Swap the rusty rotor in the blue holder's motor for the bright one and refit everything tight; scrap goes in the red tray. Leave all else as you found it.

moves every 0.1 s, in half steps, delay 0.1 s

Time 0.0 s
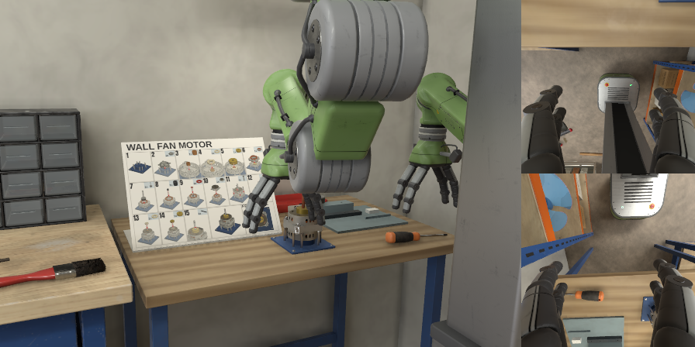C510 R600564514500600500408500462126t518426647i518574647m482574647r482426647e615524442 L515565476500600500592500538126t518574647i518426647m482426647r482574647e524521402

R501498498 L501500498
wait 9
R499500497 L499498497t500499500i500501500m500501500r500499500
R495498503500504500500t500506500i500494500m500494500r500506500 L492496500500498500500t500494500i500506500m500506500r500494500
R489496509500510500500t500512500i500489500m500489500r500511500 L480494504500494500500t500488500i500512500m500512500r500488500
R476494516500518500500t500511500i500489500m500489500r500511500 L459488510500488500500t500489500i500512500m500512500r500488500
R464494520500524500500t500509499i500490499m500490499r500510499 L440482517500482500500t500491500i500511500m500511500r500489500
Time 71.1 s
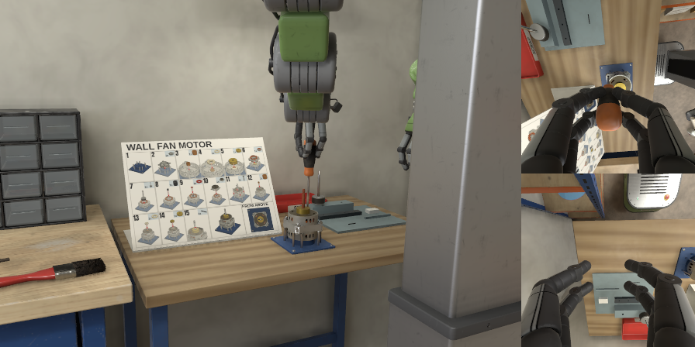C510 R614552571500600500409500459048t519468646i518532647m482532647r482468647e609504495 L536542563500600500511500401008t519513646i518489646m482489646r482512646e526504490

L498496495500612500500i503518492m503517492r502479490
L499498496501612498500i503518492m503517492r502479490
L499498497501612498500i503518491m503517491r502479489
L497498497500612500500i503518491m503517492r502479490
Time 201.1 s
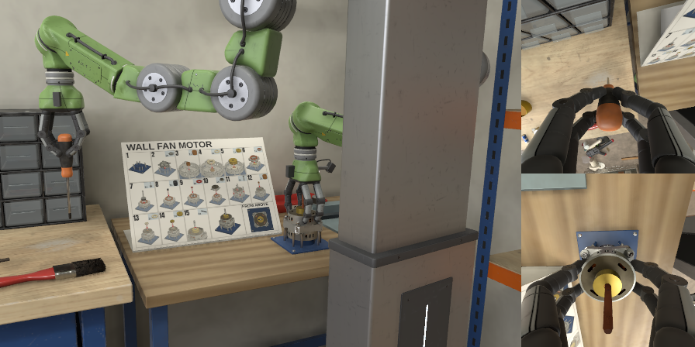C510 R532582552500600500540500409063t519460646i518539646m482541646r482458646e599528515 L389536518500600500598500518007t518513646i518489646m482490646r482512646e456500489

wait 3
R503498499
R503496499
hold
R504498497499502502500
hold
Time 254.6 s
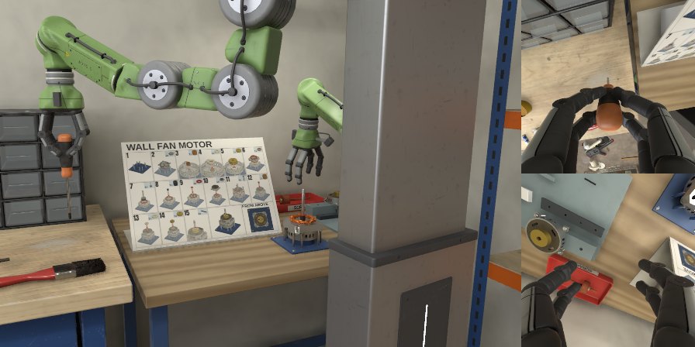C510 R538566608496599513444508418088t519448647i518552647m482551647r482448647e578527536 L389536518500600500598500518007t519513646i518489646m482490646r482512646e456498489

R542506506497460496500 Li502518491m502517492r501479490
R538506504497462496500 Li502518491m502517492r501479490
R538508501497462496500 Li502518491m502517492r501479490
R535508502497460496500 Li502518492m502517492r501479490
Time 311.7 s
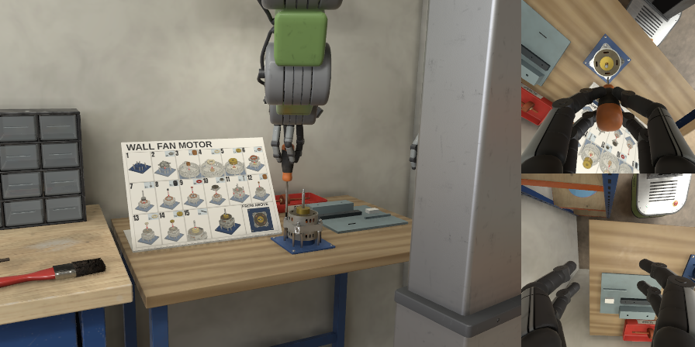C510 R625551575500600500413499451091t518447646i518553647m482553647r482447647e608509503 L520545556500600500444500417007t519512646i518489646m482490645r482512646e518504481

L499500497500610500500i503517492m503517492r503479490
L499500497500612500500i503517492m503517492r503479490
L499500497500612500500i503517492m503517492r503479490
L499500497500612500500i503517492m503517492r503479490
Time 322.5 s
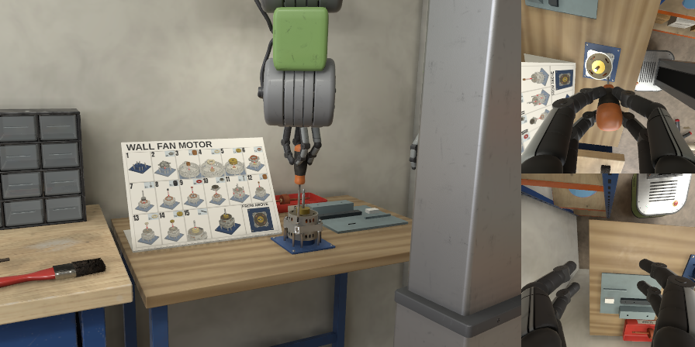C510 R625551575500600500413499451091t518447646i518553647m482553647r482447647e607509503 L528544541500600500553500415007t519512646i518489646m482490646r482512646e521505467

L500506496498554499500i503517492m503517492r503479490
L499504497498574499500i503517492m503517492r503479490e499482497
Re501506503 L497504496500580500500i503517492m503517492r503479490
L498504495500580500500i503517492m503517492r503479490
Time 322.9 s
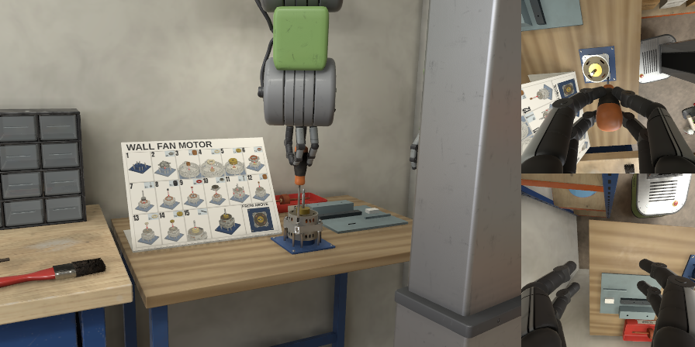C510 R625551575500600500413499451091t518447646i518553647m482553647r482447647e608509503 L528544541500600500516500401007t519512646i518489646m482490646r482512646e521502467

L498504495500578500500i503517492m503517492r503479490
L498504495500578500500i503517492m503517492r503479490
L498504495500580500500i503517492m503517492r503479490
L498504495500580500500i503517492m503517492r503479490
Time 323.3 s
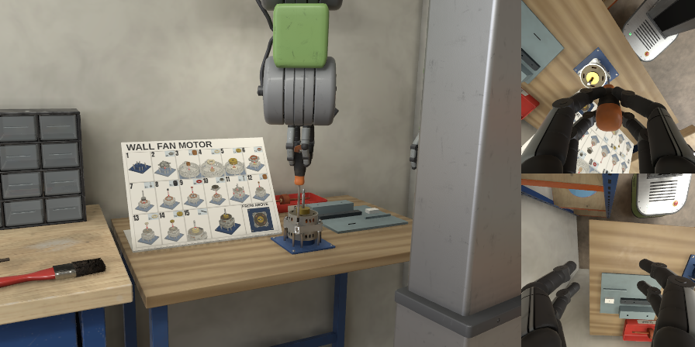C510 R625551575500600500413500451091t518447646i518553647m482553647r482447647e608509503 L528544541500600500459500409007t519512646i518489646m482490646r482512646e520500466

L498504495500580500500i503517492m503517492r503479490e500480496
L500504496498580499500i503517492m503517492r503479490
L498504495500578500500i503517492m503517492r503479490
L498504495500556500500i503517492m503517492r503479490
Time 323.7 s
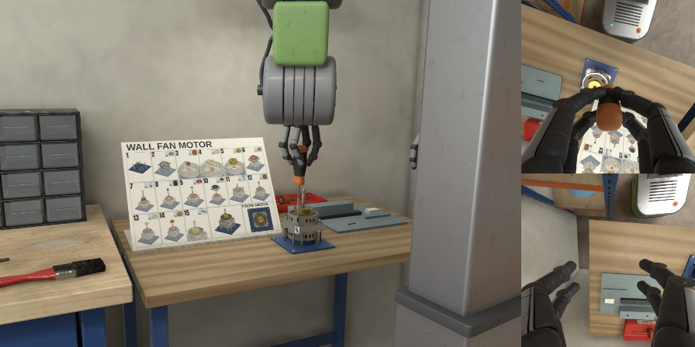C510 R625551575500600500413499451091t518447646i518553647m482553647r482447647e608509503 L528544541500600500416500446007t519512646i518489646m482490646r482512646e520496465

L500504496500526500500i503517492m503517492r503479490
Li503517492m503517492r503479490
Li503517492m503517492r503479490
Li503517492m503517492r503479490
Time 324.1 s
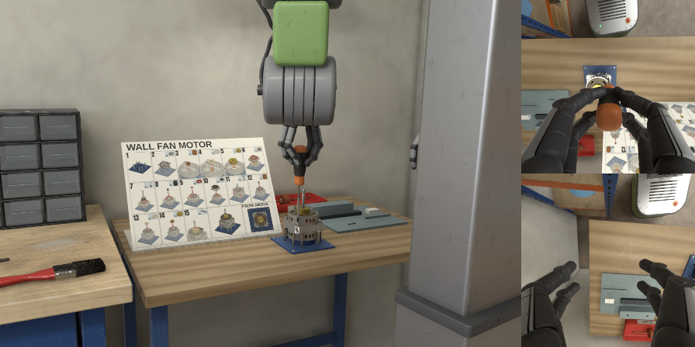C510 R625551575500600500413499451091t518447646i518553647m482553647r482447647e608509503 L528544541500600500407500463007t519512646i518489646m482490646r482512646e520496465

L498504495500532500500i503518491m503517492r503479490
L498504495500578500500i503518491m503517492r503479490
L497504496500604500500i503517491m503517492r503479490
L497504496500612500500i503517492m503517492r503479490
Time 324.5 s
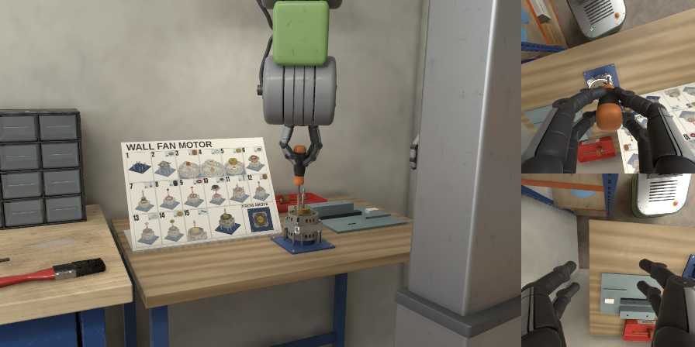C510 R625551575500600500413499451091t518447646i518553647m482553647r482447647e608509503 L527544540500600500400500508007t519512646i518489646m482490646r482512646e520494464

L497504496500614500500i503517492m503517492r503479490
L497504496500614500500i503517492m503517492r503479490e501498503
L497504496500612500500i503517492m503517492r503479490
Re501498503 L497504496500612500500i503517492m503517492r503479490e500504504
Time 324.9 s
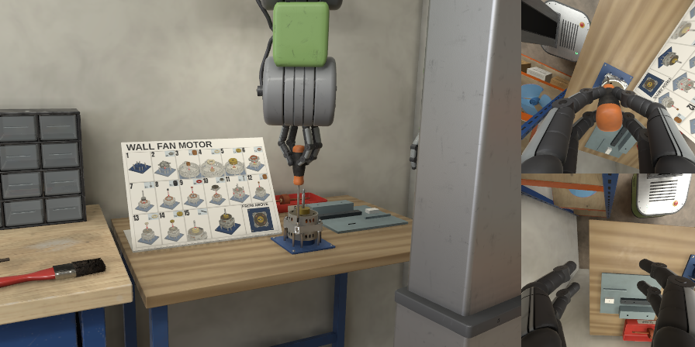C510 R625552575500600500413499451091t518447646i518553647m482553647r482447647e608510503 L527544541500600501439500579007t519512646i518489646m482490646r482512646e520492464

L499504497500614500500i503517492m503517492r503479490e500506504
L499504497500614500500i503517492m503517492r503479490
L499504497500614500500i503517492m503517492r503479490
L499504497500612500500i503517492m503517492r503479490
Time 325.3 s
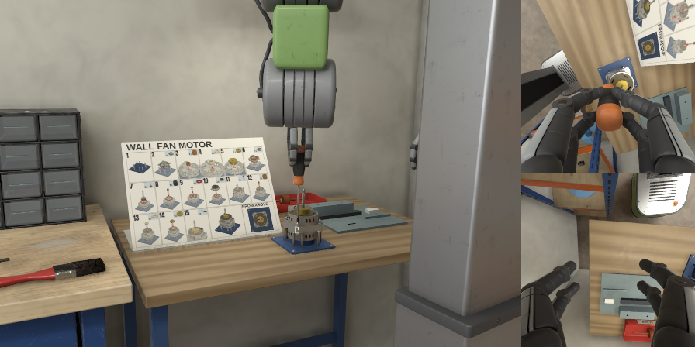C510 R625551575500600500413499451091t518447646i518553647m482553647r482447647e608509503 L527544541500600500517500598007t519512646i518489646m482490646r482512646e520491464

L499504497500612500500i503517492m503517492r503479490
L500504496500614500500i503517492m503517492r503480490
L502504496500614500500i503517492m503517492r503480490
L502504496500614500500i503517492m503517492r503480490
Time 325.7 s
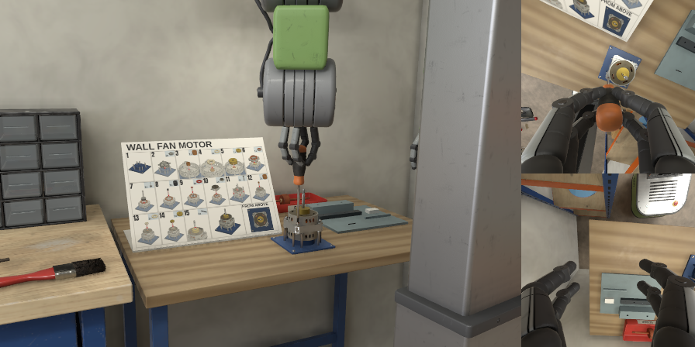C510 R625551575500600500413499451091t518447646i518553647m482553647r482447647e608509503 L527544541500600500584500554007t519512646i518489646m482490646r482512646e520487464

L500504496500614500500i503517492m503517492r503479490
L500504496500612500500i503517492m503517492r503480490
L500504496500602500500i503517492m503517492r503480490
L500504496500588500500i503517492m503517492r503480490
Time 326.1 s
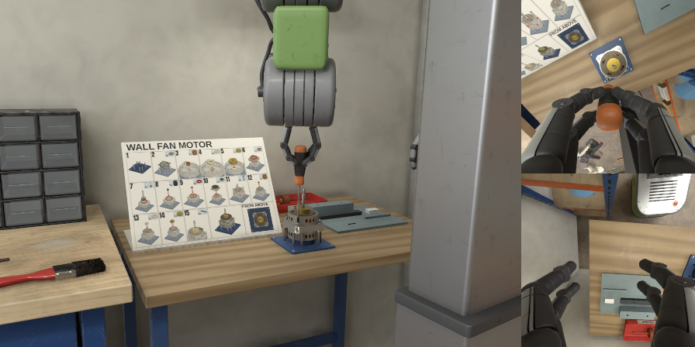C510 R625551575500600500413499451091t518447646i518553647m482553647r482447647e608509503 L527544541500600500597500477007t519512646i518489646m482490646r482512646e520485464

L500496496500558500500i503517492m503517492r503480490
L500488496i503517492m503517492r503480490
L499484497500472500500i503517492m503517492r503480490
L499488497500422500500i503517492m503517492r503480490
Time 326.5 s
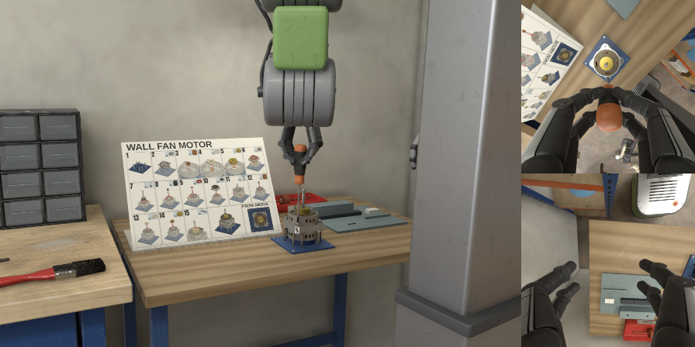C510 R625551575500600500413499451091t518447646i518553647m482553647r482447647e608509503 L527543541500600500592500461007t519512646i518489646m482490646r482512646e520485464

L497496496500396500500i503517492m503517492r503480490
L497500496500390500500i503517492m503517492r503480490
L497498496500388500500i503517492m503517492r503480490
L500498496500388500500i503517492m503517492r503480490
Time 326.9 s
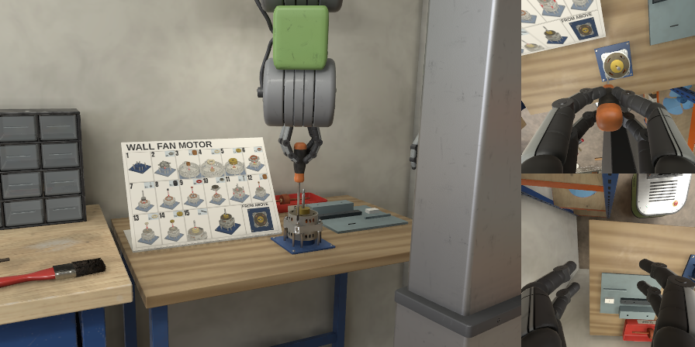C510 R625551575500600500413499451091t518447646i518553647m482553647r482447647e608509503 L527542541500600500592500539007t519512646i518489646m482490646r482512646e520490465

L498498495500388500500t499490495i503517492m503517492r503480490
L498500495500388500500i503517492m503517492r503480490
L497498496499388502500i503517492m503517492r503480490
L500498496499388502500i503517492m503517492r503480491
